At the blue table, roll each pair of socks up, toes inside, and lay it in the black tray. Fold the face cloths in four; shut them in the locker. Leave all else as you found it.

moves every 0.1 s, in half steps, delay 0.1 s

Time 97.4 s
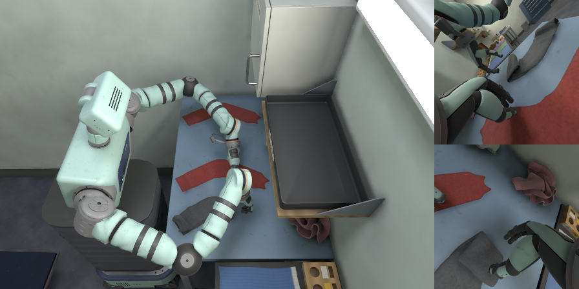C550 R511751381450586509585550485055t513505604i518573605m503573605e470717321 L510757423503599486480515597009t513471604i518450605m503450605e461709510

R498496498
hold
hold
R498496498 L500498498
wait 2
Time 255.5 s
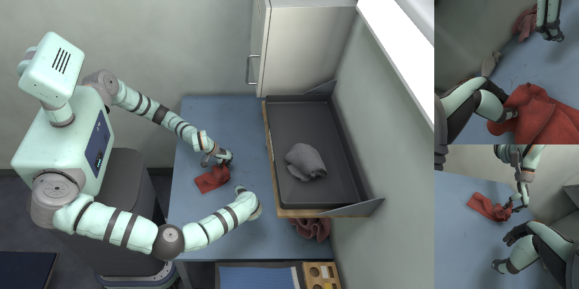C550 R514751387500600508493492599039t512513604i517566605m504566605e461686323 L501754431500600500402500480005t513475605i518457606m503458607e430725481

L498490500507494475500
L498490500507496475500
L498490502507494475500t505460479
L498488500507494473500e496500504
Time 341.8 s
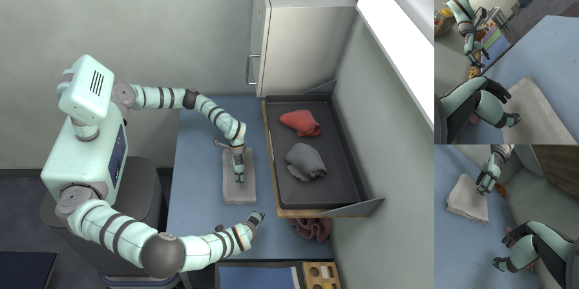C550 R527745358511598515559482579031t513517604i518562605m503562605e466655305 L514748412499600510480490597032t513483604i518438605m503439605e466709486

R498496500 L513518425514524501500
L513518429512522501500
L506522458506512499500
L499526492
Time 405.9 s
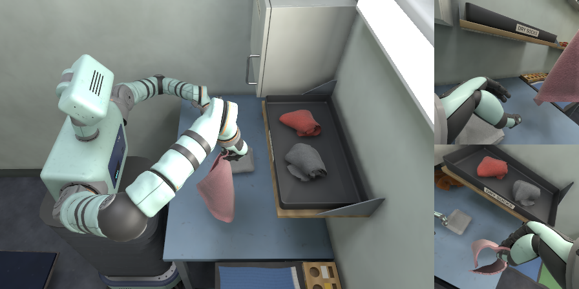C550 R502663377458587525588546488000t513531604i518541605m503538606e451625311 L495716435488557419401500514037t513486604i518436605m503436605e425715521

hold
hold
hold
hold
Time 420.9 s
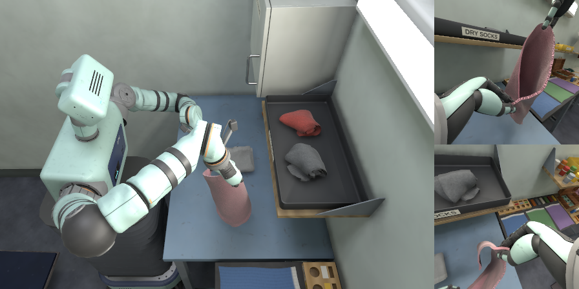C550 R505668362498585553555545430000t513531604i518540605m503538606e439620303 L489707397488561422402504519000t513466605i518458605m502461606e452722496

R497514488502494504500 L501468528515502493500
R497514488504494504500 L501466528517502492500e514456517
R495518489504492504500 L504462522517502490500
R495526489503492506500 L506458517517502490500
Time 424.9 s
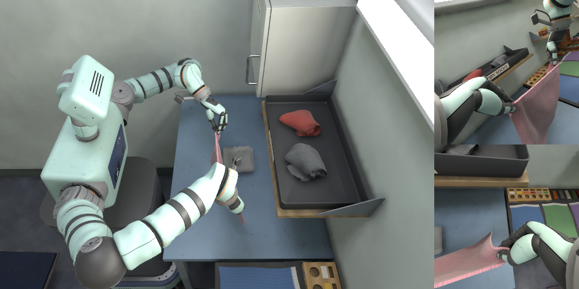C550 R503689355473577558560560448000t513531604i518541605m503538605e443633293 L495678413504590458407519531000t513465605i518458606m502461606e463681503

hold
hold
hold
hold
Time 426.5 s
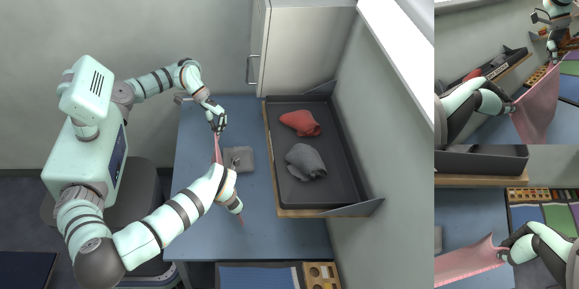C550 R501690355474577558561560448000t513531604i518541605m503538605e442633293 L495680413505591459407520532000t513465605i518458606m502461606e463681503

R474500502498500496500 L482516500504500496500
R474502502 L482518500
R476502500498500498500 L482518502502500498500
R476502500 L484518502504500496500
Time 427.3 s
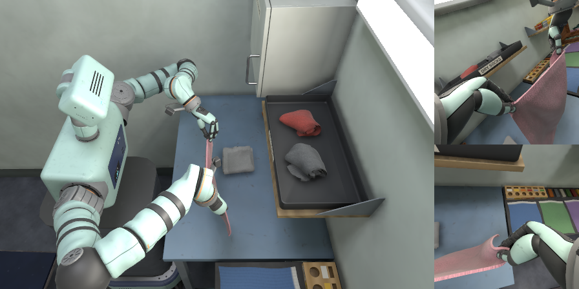C550 R491692355479580556563555446000t513531604i518540605m503538605e436633288 L488689414510593464408522532000t513465605i518458606m502461606e461684505

R476502500498500498500 L484516500
R486500501 L488508501
R494498501500500500500
hold
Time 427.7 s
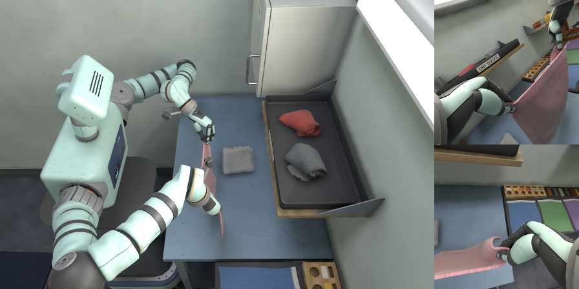C550 R488693355480580556564554445000t513531604i518540605m503538605e434633287 L485692414511593465408523532000t513465605i518458606m502461606e460685506

R498498500
hold
L498498500500500498500
hold
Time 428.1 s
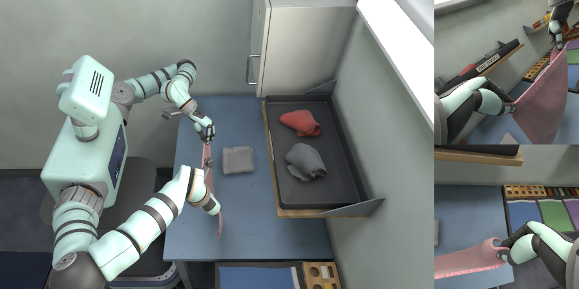C550 R488693355480580556564554445000t513531604i518540605m503538605e434633286 L485692414511593465408523532000t513465605i518458606m502461606e460685506

hold
hold
hold
hold
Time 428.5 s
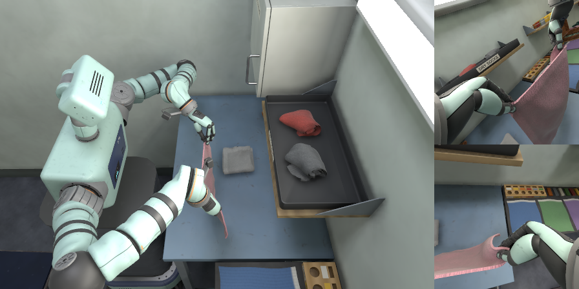C550 R488693355480580556564554445000t513531604i518540605m503538605e434633286 L486692414512593465408523532000t513465605i518458606m502461606e460685506

hold
hold
hold
hold
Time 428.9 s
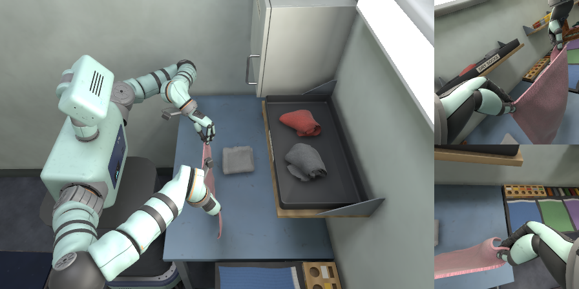C550 R488693355480580556564554445000t513531604i518540605m503538605e434633286 L486692414512593465408523532000t513465605i518458606m502461606e460685506

hold
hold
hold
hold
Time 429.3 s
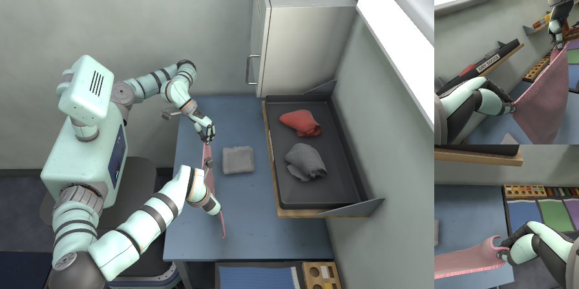C550 R488693355480580556564554445000t513531604i518540605m503538605e434633286 L486692414512593465408523532000t513465605i518458606m502461606e460685506

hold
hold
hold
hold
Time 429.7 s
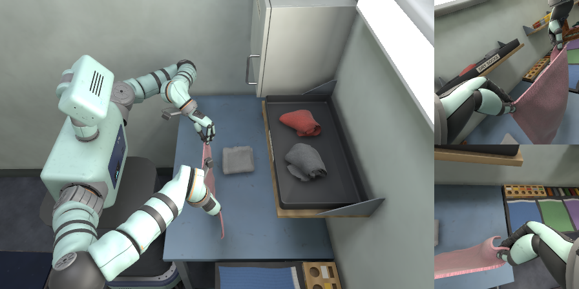C550 R488693355480580556564554445000t513531604i518540605m503538605e434633286 L486692414512593465408523532000t513465605i518458606m502461606e460685506

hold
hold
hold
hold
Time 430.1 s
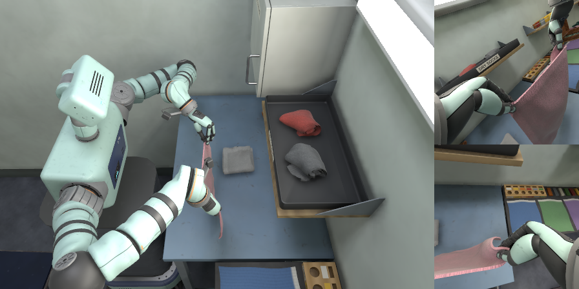C550 R488693355480580556564554445000t513531604i518540605m503538605e434633286 L486692414512593465408523532000t513465605i518458606m502461606e460685506

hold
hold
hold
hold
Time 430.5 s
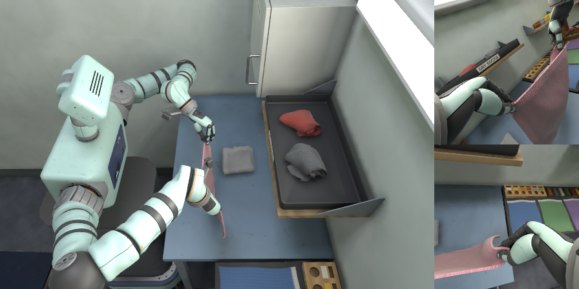C550 R488693355480580556564554445000t513531604i518540605m503538605e434633286 L486692414512593465408523532000t513465605i518458606m502461606e460685506

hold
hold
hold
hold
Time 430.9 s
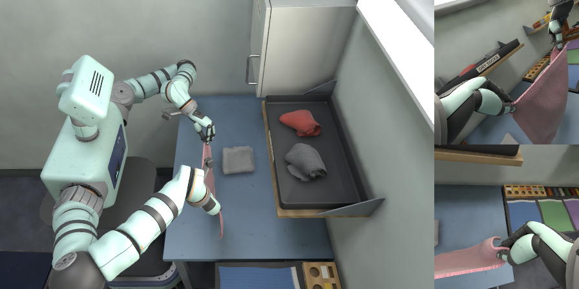C550 R488693355480580556564554445000t513531604i518540605m503538605e434633286 L486692414512593465408523532000t513465605i518458606m502461606e460685506

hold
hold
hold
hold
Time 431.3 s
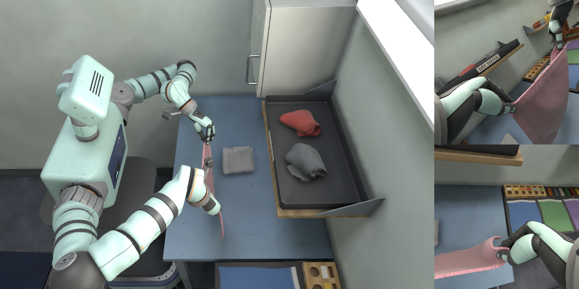C550 R488693355480580556564554445000t513531604i518540605m503538605e434633286 L486692414512593465408523532000t513465605i518458606m502461606e460685506

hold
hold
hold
R504508500500502496500 L504508500
R510518501501504494500 L510518501
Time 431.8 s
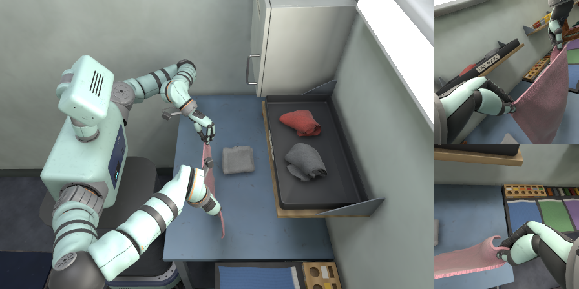C550 R488693355480580556564554445000t513531604i518540605m503538605e434633286 L486692414512593465408524532000t513465605i518458606m502461606e460685506

R512522501499504494500 L512522501500498498500
R512522501499504494500 L512522501
R510520501499504494500 L512522501e494536495
R512518501501504492500 L514520501500500498500
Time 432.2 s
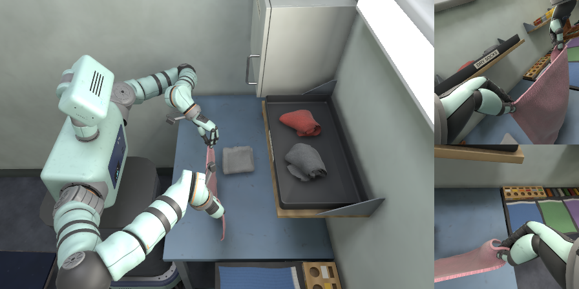C550 R491699355485581556564551443000t513531604i518541605m503538605e436634287 L489698414513593466408524532000t513465605i518458606m502461606e460690506

R518516502501504492500 L518514502
R522512500499506490500 L524512500500498498500
R526508500499506490500 L528510501500496498500
R526508502499506490500 L528508501
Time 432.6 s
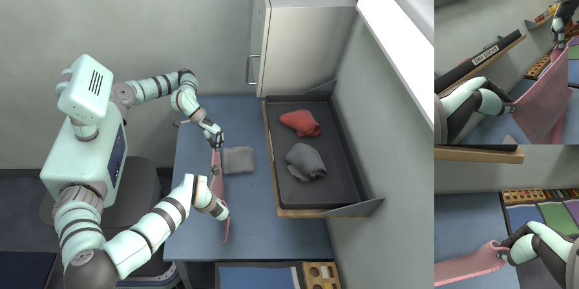C550 R496703356493582556565547440000t513531604i518541605m503538605e439635288 L494702414514593466408525531000t513465605i518458606m502461606e459696505

R526508502499506490500 L526508500502498498500
R526506500499506490500 L526508500502498498500
R526506500499506490500 L526506500500496498500
R526508500499506490500 L526508502500496498500
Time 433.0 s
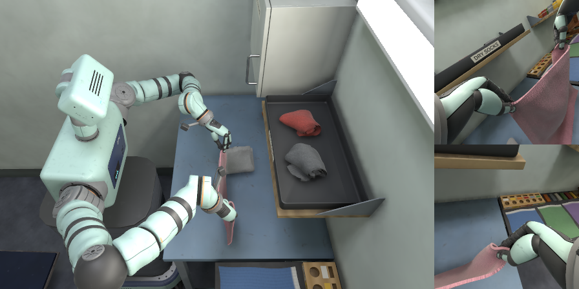C550 R503705356501583556566542437000t513531604i518541605m503538605e442635290 L501704414515593467408525530000t513465605i518458606m502461606e459698503

R526508500499506490500 L526508502
R526508502499506490500 L528508501500498498500
R524508502499506490500 L528508501502496496500
R524510500499506490500 L526508500
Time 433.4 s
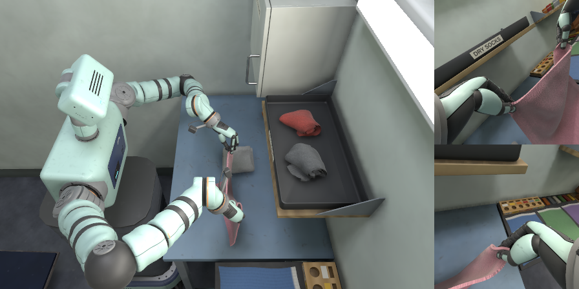C550 R509707356509583555566537434000t513531604i518541605m503538605e446636293 L508707414517593468408526528000t513465605i518458606m502461606e460701502

R526514500499504492500 L526512500502498500500
R526518502499502494500 L526518500
R526520500501502494500 L528520501502500502500
R526522500501504494500 L528522503502500502500
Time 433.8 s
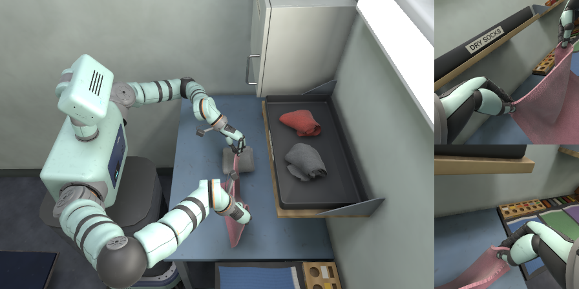C550 R516711356515583554566533432000t513531604i518541605m503538605e450638295 L514711414517594470407525527000t513465605i518458606m502461606e460703500

R526522500501504494500 L526522500502500502500
R526520502503502494500 L526520500502498502500
R526520500501502494500 L526520500502498502500
R526522500501502494500 L528522501
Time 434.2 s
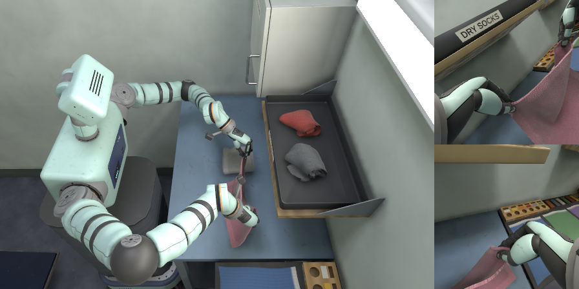C550 R523717357519582555565531431000t513531604i518541605m503538605e454642297 L521716415514595471406523527000t513465605i518458606m502461606e461705498

R526520500501502494500e522516518 L528520503502500502500
R526520502501502494500 L526520502504500502500
R526520502501504494500 L526520500
R526520500501504494500 L528520501502498502500
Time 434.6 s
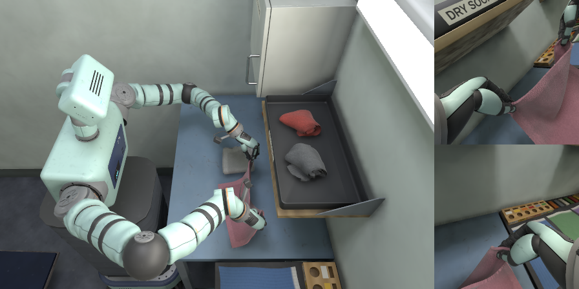C550 R529723357523581554565529430000t513531604i518541605m503538605e459646300 L527722415513595473406520528000t513465605i518458606m502461606e462706495

R526522500501502494500 L528520501
R526522500503502494500 L526520500502500502500
R526520500503502494500 L526522502504500502500
R524518502501502494500 L524518500
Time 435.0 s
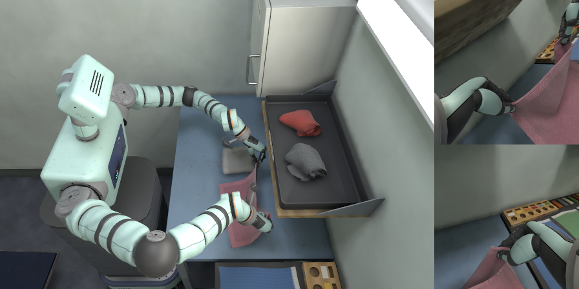C550 R536728357527579555565527429000t513531604i518541605m503538605e463650303 L534727415510596474406518528000t513465605i518458606m502461606e464707492

R512510501 L514508499
L502500500
hold
hold
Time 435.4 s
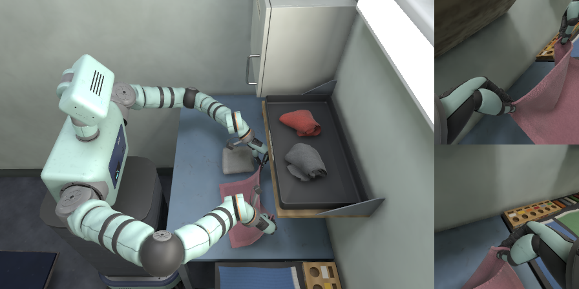C550 R539730357529579555565526429000t513531604i518541605m503538605e465654304 L537730415510596475405517528000t513465605i518458606m502461606e464708489

hold
hold
R500496502
hold
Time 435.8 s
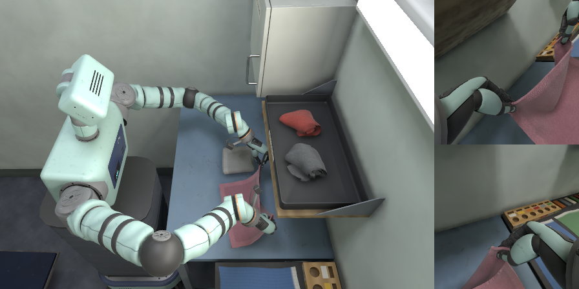C550 R539730357529578555565526429000t513531604i518541605m503538605e465654304 L537730415510596475405517528000t513465605i518458606m502461606e464708489

hold
hold
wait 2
R496502498497500506500 L488504501500498496500
R492506497497498512500 L478508502501498492500
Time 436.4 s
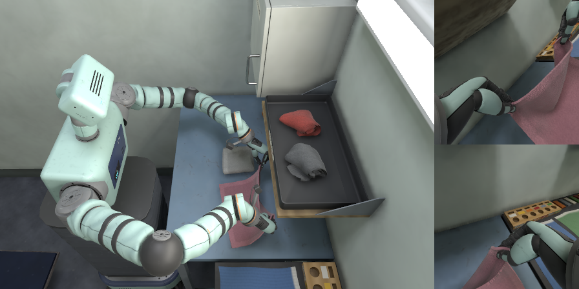C550 R539730357528579555565526429000t513531604i518541605m503538605e465653304 L536730415511596475405518527000t513465605i518458606m502461606e464708489

R490506497497498514500 L474510502503498490500
R490506497495498514500 L474510502503498490500
R490508497495498514500 L474510502501500490500
R492508497497498514500e507502513 L474510502501500490500
